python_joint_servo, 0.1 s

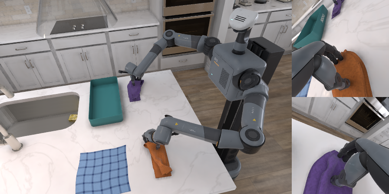R joints 81 60 -99 83 82 -96 154, 598 -391 24, 1 -1 -100, -42 -91 0, 51, tips 17 13 124, 27 81 125, 6 81 125, -16 81 121. L joints 47 67 -49 97 102 -58 -42, 589 216 26, 1 0 -100, -32 95 -1, 53, tips 17 -13 124, 27 -82 125, 6 -82 125, -16 -80 121. Torso joints 691. Base. Camera 714 810 899, -12 -74 -66, -98 20 -5
right.servo_j([1.417, 1.055, -1.734, 1.443, 1.430, -1.677, 2.682])
right.gripper.move(0.051)
right.move_thumb(0.017, 0.013, 0.124)
right.move_index(0.027, 0.081, 0.125)
right.move_middle(0.006, 0.081, 0.125)
right.move_ring(-0.016, 0.081, 0.121)
left.servo_j([0.813, 1.165, -0.856, 1.697, 1.775, -1.007, -0.734])
left.gripper.move(0.053)
left.move_thumb(0.017, -0.013, 0.124)
left.move_index(0.027, -0.082, 0.125)
left.move_middle(0.006, -0.082, 0.125)
left.move_ring(-0.016, -0.080, 0.121)
torso.move(0.691)
base.move(0.000, 0.000, 0.000)

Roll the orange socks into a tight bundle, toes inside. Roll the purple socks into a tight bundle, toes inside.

right.servo_j([1.414, 1.051, -1.734, 1.436, 1.433, -1.673, 2.678])
right.gripper.move(0.043)
right.move_thumb(0.017, 0.017, 0.124)
right.move_index(0.027, 0.076, 0.125)
right.move_middle(0.006, 0.076, 0.125)
right.move_ring(-0.016, 0.076, 0.121)
left.servo_j([0.816, 1.158, -0.866, 1.689, 1.764, -1.013, -0.731])
left.gripper.move(0.044)
left.move_thumb(0.017, -0.016, 0.124)
left.move_index(0.027, -0.077, 0.125)
left.move_middle(0.006, -0.077, 0.124)
left.move_ring(-0.016, -0.076, 0.121)
